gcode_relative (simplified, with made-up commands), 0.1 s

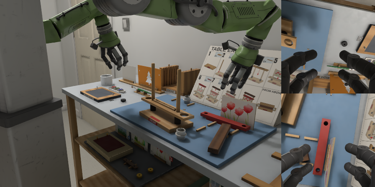R 509 -363 161, 12 30 -95, 98 -19 6, 56, tips 19 -36 146, 18 36 146, -18 36 146, -18 -36 146. L 464 108 211, 33 -8 -94, 23 97 -1, 36, tips 19 26 147, 18 -26 147, -18 -26 146, -18 26 147. Base. Camera -356 -483 381, 83 48 -29, 50 -87 -2

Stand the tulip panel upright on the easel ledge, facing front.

T1 G91 G1 X1.5 Y-3.8 Z-7.6 A0.4 B1.0 C-2.1 S56.6
T2 G91 G1 X0.1 Y-0.4 Z0.0 A0.0 B0.0 C0.0 S36.5
